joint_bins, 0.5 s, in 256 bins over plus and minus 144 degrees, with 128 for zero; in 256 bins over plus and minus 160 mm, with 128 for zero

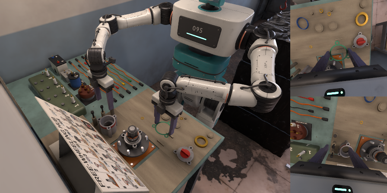R joints 83 37 -84 80 84 -90 46, 543 -220 946, 0 0 -100, 5 100 0, 85. L joints 82 24 -91 96 82 -86 66, 450 73 913, 0 0 -100, 10 99 0, 77. Torso joints 409. Base. Camera 919 358 1602, -56 -47 -68, -65 76 1

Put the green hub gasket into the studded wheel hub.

128 128 128 128 128 128 128 169 134 115 132 105 132 122 118 135 128 128 128 128
